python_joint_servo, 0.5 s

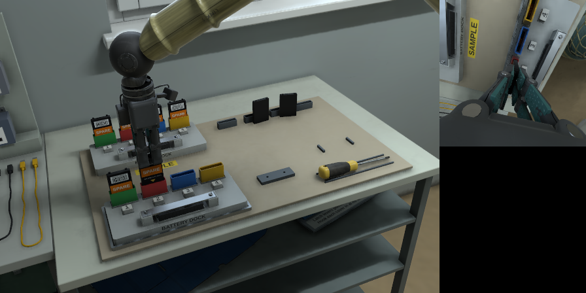R joints 129 -2 39 80 147 59 156, 801 124 141, 0 0 -100, -95 33 0, 8. Torso joints 500. Base. Camera 71 503 667, 66 -52 -54, -64 -76 -5
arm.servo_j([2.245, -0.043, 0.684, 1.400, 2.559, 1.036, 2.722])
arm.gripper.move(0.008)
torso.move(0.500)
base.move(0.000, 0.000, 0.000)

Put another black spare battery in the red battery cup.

arm.servo_j([2.234, -0.047, 0.678, 1.406, 2.553, 1.019, 2.728])
arm.gripper.move(0.000)
